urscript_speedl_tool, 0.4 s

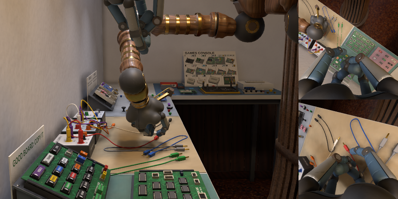R 15 343 1213, 24 74 63, -26 67 -70, 0, tips 0 20 150, 20 0 179, 0 -24 107, -20 0 179. L -11 16 810, 21 93 31, 97 -15 -19, 0, tips 0 -20 150, 20 0 179, 0 24 107, -20 0 179. Base. Camera 383, 0 18 98, 100 0 0

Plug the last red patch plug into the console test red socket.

speedl(in_tool([-0.002, -0.032, 0.059, 0.20, 0.04, 0.07]), a=5) # right
rq_move(255) # right
set_thumb([0.000, -0.001, -0.005]) # right
set_index([0.000, 0.000, 0.000]) # right
set_middle([0.000, 0.000, 0.000]) # right
set_ring([0.000, 0.000, 0.000]) # right
speedl(in_tool([-0.001, 0.000, 0.000, 0.00, 0.00, 0.00]), a=5) # left
rq_move(255) # left
set_thumb([0.000, 0.001, -0.003]) # left
set_index([0.000, 0.000, 0.000]) # left
set_middle([0.000, 0.000, 0.000]) # left
set_ring([0.000, 0.000, 0.000]) # left
set_base([0.000, 0.000, 0.000])
